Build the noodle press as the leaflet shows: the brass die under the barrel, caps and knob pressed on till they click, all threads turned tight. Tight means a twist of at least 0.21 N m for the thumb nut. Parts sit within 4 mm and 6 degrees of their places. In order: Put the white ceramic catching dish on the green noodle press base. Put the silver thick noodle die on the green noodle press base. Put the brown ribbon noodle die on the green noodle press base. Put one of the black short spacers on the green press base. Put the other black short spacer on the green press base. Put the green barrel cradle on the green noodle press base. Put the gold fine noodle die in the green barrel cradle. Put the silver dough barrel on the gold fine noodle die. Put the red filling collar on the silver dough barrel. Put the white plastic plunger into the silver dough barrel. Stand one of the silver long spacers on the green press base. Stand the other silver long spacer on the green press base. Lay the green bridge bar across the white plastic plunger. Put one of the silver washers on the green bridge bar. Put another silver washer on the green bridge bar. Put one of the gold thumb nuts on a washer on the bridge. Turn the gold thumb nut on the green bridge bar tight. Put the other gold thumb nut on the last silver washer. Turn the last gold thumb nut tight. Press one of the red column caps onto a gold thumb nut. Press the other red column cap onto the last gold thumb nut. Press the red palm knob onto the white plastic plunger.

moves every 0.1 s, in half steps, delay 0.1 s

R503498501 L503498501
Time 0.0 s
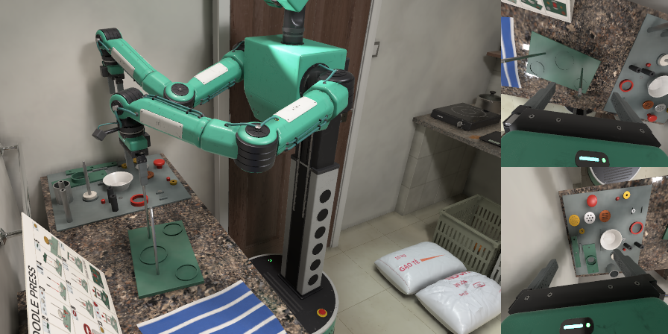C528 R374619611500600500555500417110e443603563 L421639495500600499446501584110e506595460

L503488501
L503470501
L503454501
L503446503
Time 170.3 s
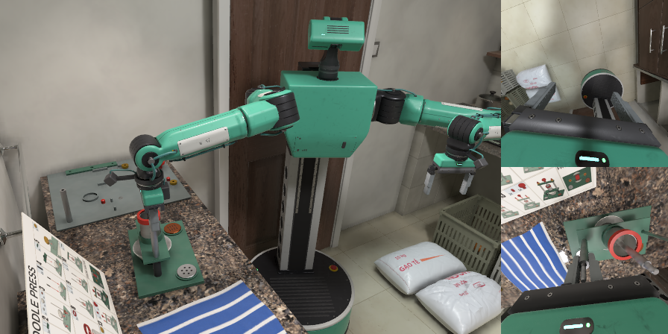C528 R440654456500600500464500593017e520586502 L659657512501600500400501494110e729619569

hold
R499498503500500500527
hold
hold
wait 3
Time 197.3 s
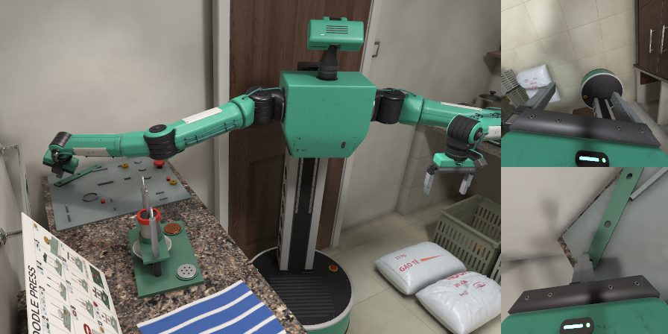C528 R319690578462583540592540504000e430631539 L659656512501600500400501494110e729619569

R519496526479524486500
R519496526479524486500
R520496525479522486500
R520496525477522488500
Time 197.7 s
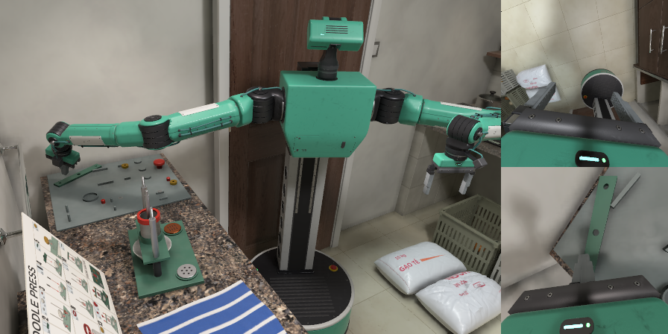C528 R323689584479592532594528482000e425626546 L659656512501600500400501494110e729619569

R518494524476522489500
R518494524476522489500
R519494526476522489500
R518494524476520491500
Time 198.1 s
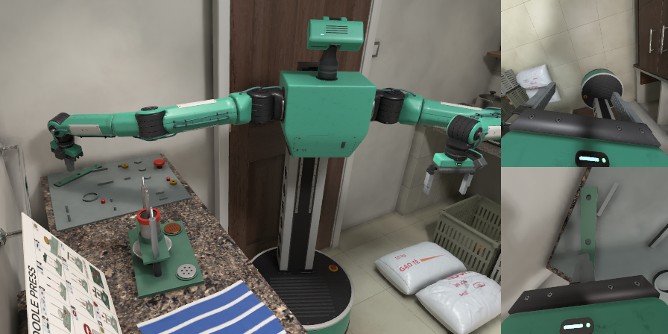C528 R326689589491598518591515462000e420621555 L659656512501600500400501494110e729619569

R515494521479518492500
R514494517481514493500
R511496513486510494500
R507496510491508497500
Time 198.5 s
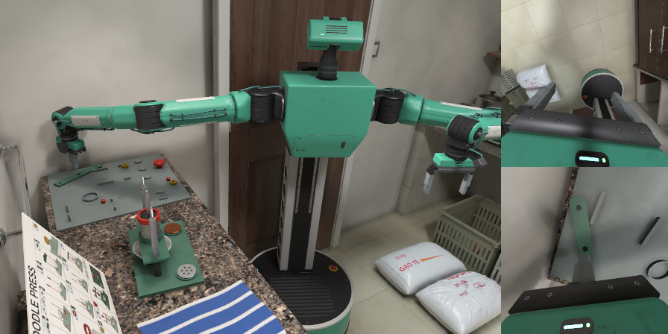C528 R329688593499600503586503450000e417618562 L659656512501600500400501494110e729619569

hold
hold
R503498501498500501500
hold
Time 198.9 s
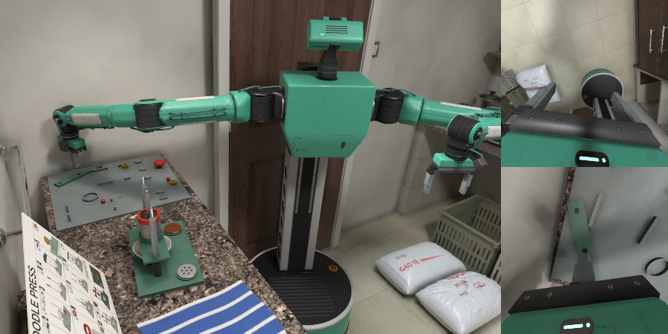C528 R330688593500600501585500447000e416617564 L659656512501600500400501494110e729619569

hold
hold
hold
R503496501500500500540
R503496501500500500540
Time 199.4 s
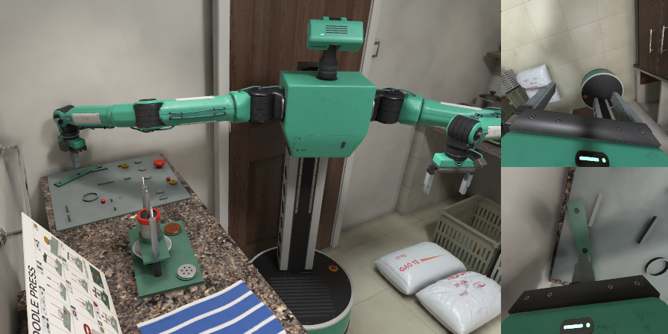C528 R330688593500600500585500447000e416617564 L659656512501600500400501494110e729619569

R501498502500500500540
R501498504500500500526
hold
R503498501
